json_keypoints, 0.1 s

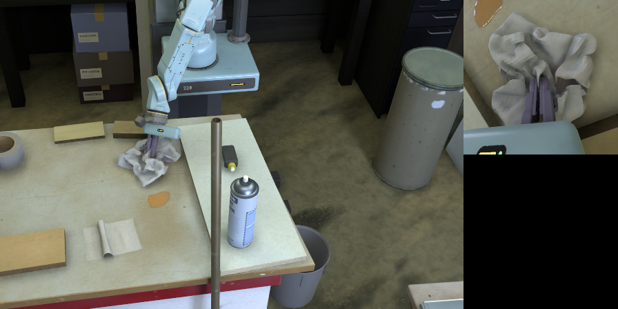R 549 -212 880, 60 -27 -75, -41 -91 0, 2. Base. Camera 1818 -281 2034, -72 18 -67, 20 98 6
{"arm": {"points": [477.3, -179.8, 970.5, 553.8, -201.9, 880.0, 544.6, -222.2, 880.0]}, "base": [0.0, 0.0, 0.000]}

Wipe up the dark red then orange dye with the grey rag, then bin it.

{"arm": {"points": [469.3, -214.5, 967.6, 544.0, -237.7, 876.0, 535.8, -255.9, 876.1]}, "base": [0.0, -0.1, 0.000]}
